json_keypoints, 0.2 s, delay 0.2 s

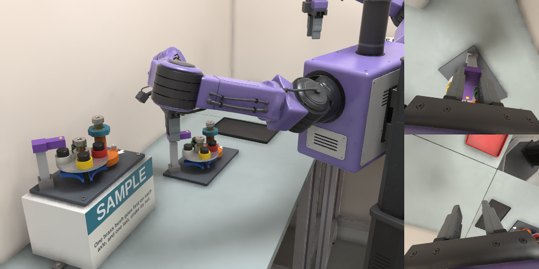R 449 -349 325, 0 0 -100, -82 57 0, 40. L 456 306 131, 0 0 -100, 92 -40 0, 27. Base. Camera -473 1036 653, 68 -61 -41, -68 -74 -1
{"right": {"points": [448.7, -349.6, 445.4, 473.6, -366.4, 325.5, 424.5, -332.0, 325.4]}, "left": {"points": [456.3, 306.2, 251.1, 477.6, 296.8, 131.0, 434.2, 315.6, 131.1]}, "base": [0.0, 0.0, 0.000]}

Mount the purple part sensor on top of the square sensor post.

{"right": {"points": [448.8, -349.7, 445.3, 473.7, -366.6, 325.4, 424.6, -332.2, 325.3]}, "left": {"points": [456.4, 306.1, 239.2, 473.2, 298.6, 119.1, 438.9, 313.4, 119.3]}}
